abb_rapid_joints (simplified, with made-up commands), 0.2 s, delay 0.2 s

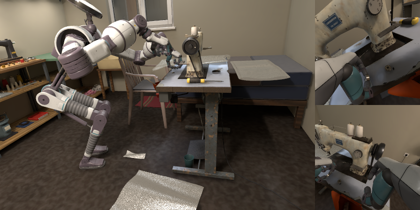R joints 103 78 -47 131 69 -76 75, 665 -299 912, 10 34 -94, 96 -28 0, 13, tips 24 34 133, 26 82 135, 8 54 93. L joints 99 22 -56 107 40 -91 45, 778 -64 770, -2 -2 -100, -94 33 1, 9, tips 24 -37 133, 26 -76 135, 9 -55 79. Torso joints 215. Base. Camera 522 -1602 1132, 6 92 -39, 99 -10 -8
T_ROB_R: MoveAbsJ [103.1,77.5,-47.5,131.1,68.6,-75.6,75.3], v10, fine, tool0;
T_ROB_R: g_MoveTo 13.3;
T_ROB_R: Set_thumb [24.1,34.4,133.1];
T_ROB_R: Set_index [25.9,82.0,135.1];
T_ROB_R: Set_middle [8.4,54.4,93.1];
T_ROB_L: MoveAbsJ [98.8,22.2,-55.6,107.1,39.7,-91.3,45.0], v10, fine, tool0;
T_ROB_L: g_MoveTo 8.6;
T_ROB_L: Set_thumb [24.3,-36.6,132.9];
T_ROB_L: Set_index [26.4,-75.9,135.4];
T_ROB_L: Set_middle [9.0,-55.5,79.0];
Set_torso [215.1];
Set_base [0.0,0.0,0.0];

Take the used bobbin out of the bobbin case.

T_ROB_R: g_MoveTo 13.5;
T_ROB_R: Set_index [25.8,82.0,135.0];
T_ROB_R: Set_middle [8.4,54.4,93.2];
T_ROB_L: MoveAbsJ [92.9,23.8,-47.9,106.1,48.1,-83.3,45.8], v200, fine, tool0;
T_ROB_L: g_MoveTo 0.0;
T_ROB_L: Set_thumb [25.1,-40.9,131.0];
T_ROB_L: Set_index [27.6,-71.6,133.5];
T_ROB_L: Set_middle [9.0,-54.7,79.4];
Set_base [-0.1,0.1,0.0];
